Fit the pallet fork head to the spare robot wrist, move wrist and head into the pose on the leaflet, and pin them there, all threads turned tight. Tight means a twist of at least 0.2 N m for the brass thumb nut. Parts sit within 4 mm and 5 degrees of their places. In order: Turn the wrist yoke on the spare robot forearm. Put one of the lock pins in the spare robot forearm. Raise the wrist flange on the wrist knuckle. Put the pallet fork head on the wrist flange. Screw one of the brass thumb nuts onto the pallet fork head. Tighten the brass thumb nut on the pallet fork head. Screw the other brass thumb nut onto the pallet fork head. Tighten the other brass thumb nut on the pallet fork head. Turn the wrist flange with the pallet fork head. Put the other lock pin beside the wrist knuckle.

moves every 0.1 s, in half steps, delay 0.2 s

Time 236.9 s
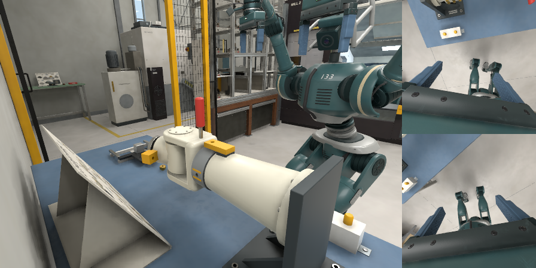C518 R545490474500600501467499595110e585458533 L572495391500600500468500595110e641469388

hold
B502499502
B506495509
B512490518
B519485526
B526481534
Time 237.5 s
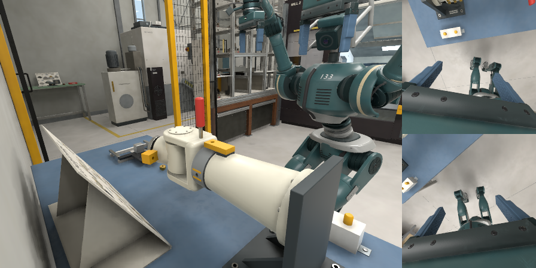C518 R543490472500600501465499594110e581458532 L572495390500600500466500594110e641469389

B531477542
B536473549
B540470555
B544468559
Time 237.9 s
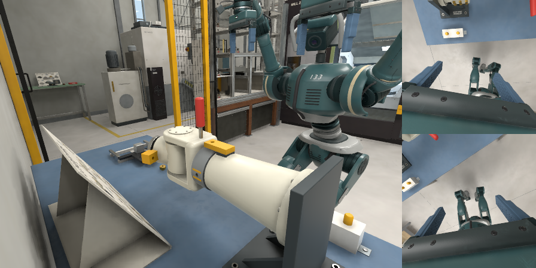C518 R534490466500600501456499590110e568458530 L570495387500600500457500590110e639469392

B547467563
B549466565
B549465566
B549465566
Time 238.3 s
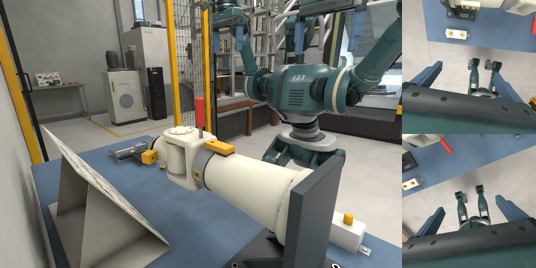C518 R518490452500600501441499581110e541458522 L568495381500600500441500581110e635469398

B548466565
B546467563
B543469559
B540471554
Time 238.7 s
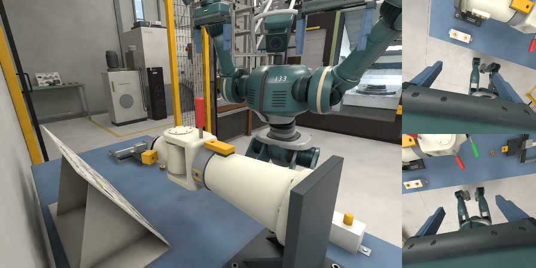C518 R503490432500600501425499566110e508458503 L567495373500600500425500566110e628469405

B535474548
B530477541
B524482533
B518486525
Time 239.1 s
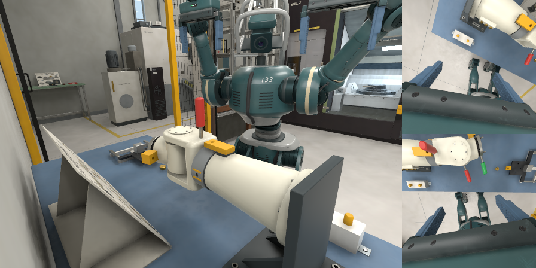C518 R496490418500600501417499555110e493458491 L567495368500600500417500556110e624469408

B512491517
B506495508
hold
hold
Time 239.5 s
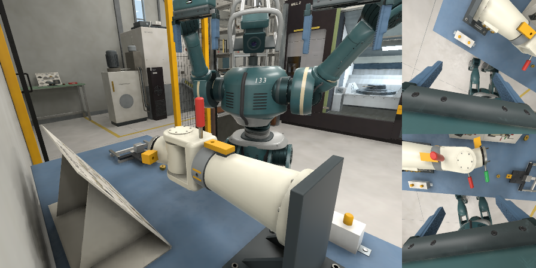C518 R493490411500600501413499550110e484458482 L567495366500600500414500550110e621469409

hold
hold
hold
hold
L500504502502496502500
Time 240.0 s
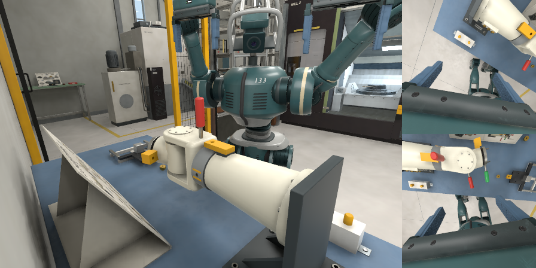C518 R493490411500600501413499550110e484458482 L567495366500600500414500550110e621469409

L499514504505490505500
L500526510512482511500
L499536516518474514500e531526486
L497542522523466517500e541536482
L494546529529460518500e546542483
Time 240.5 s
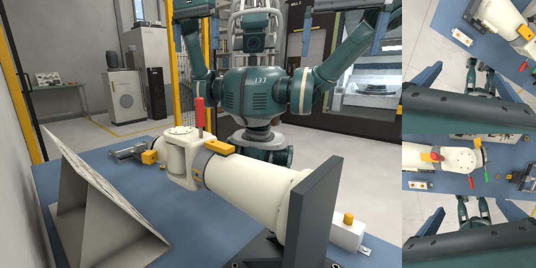C518 R493490411500600501413499550110e483458482 L567498367496600504410495544110e623470409

L494548538535454518500e552546484
L492546547541452517500e556552487
L493542554546450514500e555558489
L492536558551448511500e555564493
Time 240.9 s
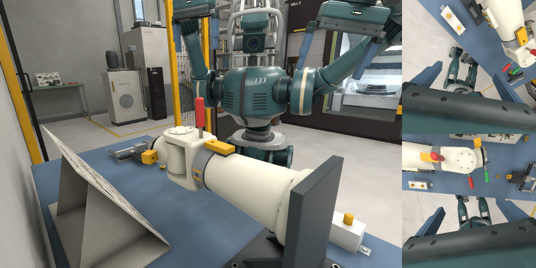C518 R493490411500600501413499550110e483458482 L566507373481596520404478514110e633479405

L493530562554450507500e554564497
L495522562556454506500e549562502
L496514558554460503500e544560505
L497508553549466498500e536556503
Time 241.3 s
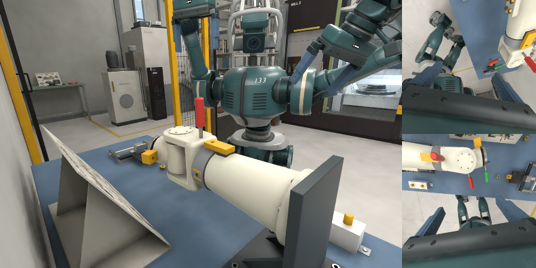C518 R493490411500600501413499550110e483458482 L564515385462582542409473469110e644492404

L499502545544474497500
L500500537535480497500
L501500527527486497500
L501500516517492497500
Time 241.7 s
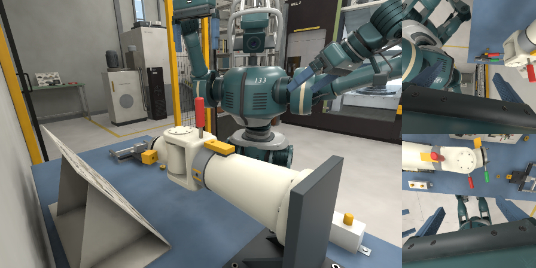C518 R493490411500600501413499550110e483458482 L564517396449565557421490440110e652503405

L501500506506496499500
hold
hold
L487500493500500500460e490498490
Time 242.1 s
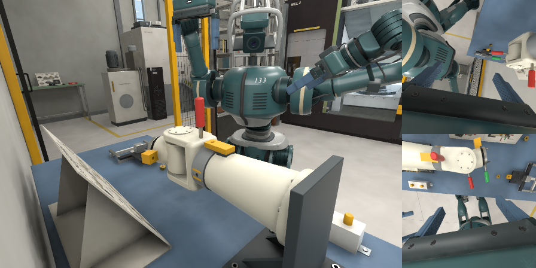C518 R493490411500600501413499550110e483458482 L564517400445557561425500433110e655506406

L471498484500500500460e474492476
L446498466500500500460e453480462
L424498454500500500460e434472452
L411496447500500500460e418474444
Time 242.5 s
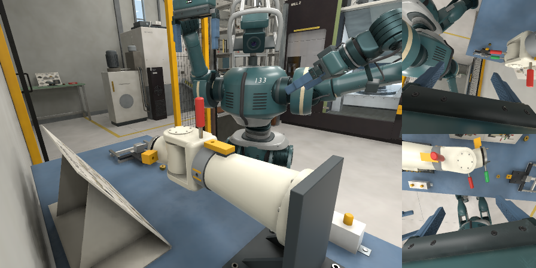C518 R493490411500600501413499550110e483458482 L560517398445557561425500433093e650505402

L407496444500500500464e411480447
L406496444e406484452
L404496443e399488456
L404496443e396492462
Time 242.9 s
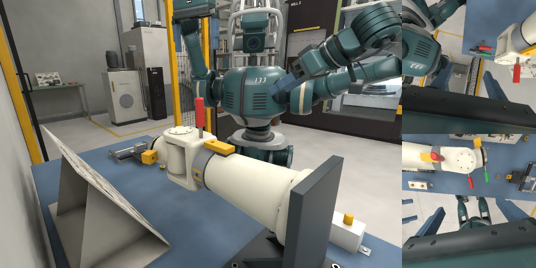C518 R493490411500600501413499550110e483458482 L544516388446558561425500434062e636501393

L406496444e390500467
L411496447e391502475
L425498456e406518480
L458498475e447520489
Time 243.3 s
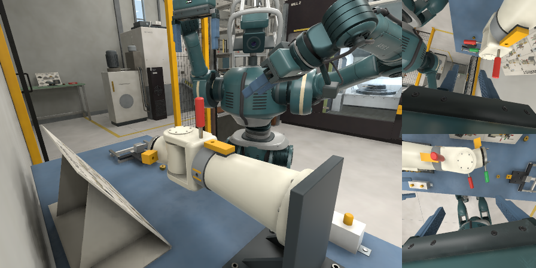C518 R493490411500600501413499550110e483458482 L524516376446557562425500434044e614499385

L488500489
L500498498
hold
hold
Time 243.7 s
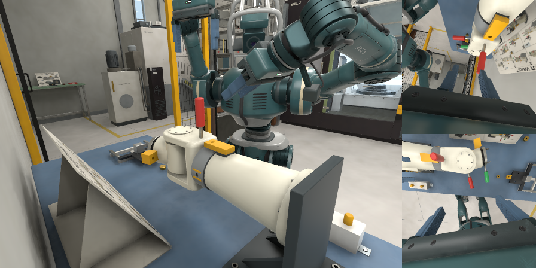C518 R493490411500600501413499550110e483458482 L514515370446557561425500434044e601502382

hold
L500500500
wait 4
L504496499498498500500
L509492496494496499500
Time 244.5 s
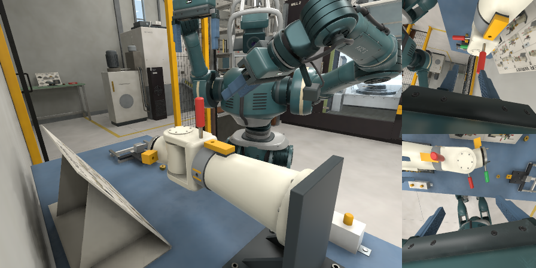C518 R493490411500600501413499550110e483458482 L513515370445557561425500434044e601502382

L516488493493494496500
L520486490491492496500e520474510
L525482489491490496500e526470514
L529476488489488496500e529466518
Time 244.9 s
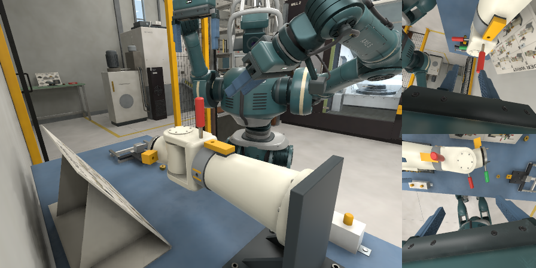C518 R493490411500600501413499550110e483458482 L516513369444561556428498431044e604499383

L536474485487486493500e534466521
L542470484485486493500e539464527
L548470484485484495500e545464530
L555468483485480495500e550464533
